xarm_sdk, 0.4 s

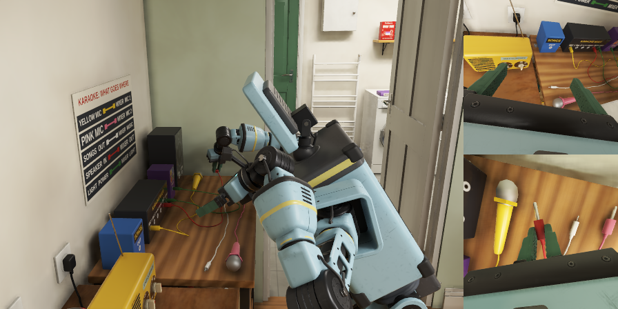R 494 -620 82, 22 -39 -90, -89 -47 -2, 15. L 401 274 310, 73 -34 -59, -36 -93 9, 110. Base. Camera 279 1220 725, 7 -95 -29, -100 -7 -1
right.set_servo_cartesian([494.0, -619.9, 81.7, -178.9, -26.5, -62.8])
right.set_gripper_position(114)
left.set_servo_cartesian([400.5, 273.6, 310.0, 170.9, -53.4, -13.8])
left.set_gripper_position(850)
base.move(0.0, 0.0, 0.0)

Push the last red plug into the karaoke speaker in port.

right.set_servo_cartesian([519.5, -624.9, 92.9, -178.9, -27.4, -45.3])
right.set_gripper_position(0)
